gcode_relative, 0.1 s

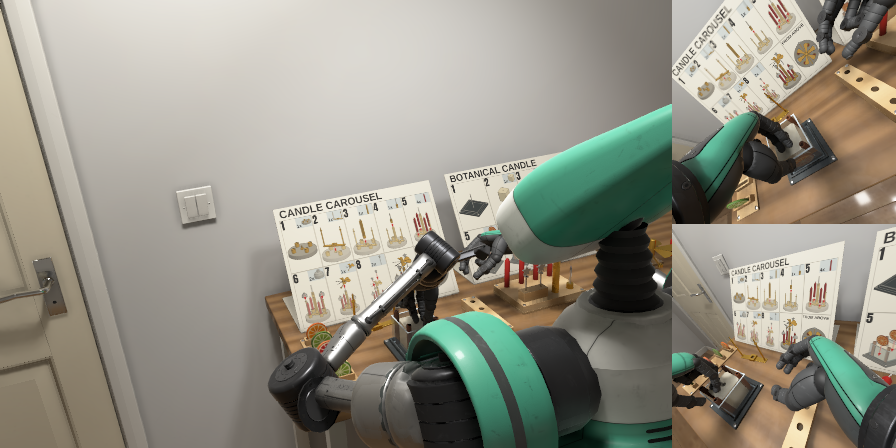R 597 -131 993, -14 76 -64, 98 18 1, 24, tips 15 27 124, 24 66 126, 7 67 125, -10 40 66, -22 39 60. L 521 32 952, 0 0 -100, -100 2 0, 16, tips 15 -31 125, 24 -62 126, 7 -62 126, -10 -41 64, -22 -40 58. Base. Camera -393 475 1561, 89 -27 -35, -32 -94 -9

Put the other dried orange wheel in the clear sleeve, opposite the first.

T1 G91 G1 X0.0 Y0.0 Z0.0 A0.0 B0.0 C0.0 S24.6
T2 G91 G1 X0.3 Y0.0 Z5.6 A0.0 B0.0 C0.0 S16.4
T2 M100 (little) -0.2 1.0 0.6
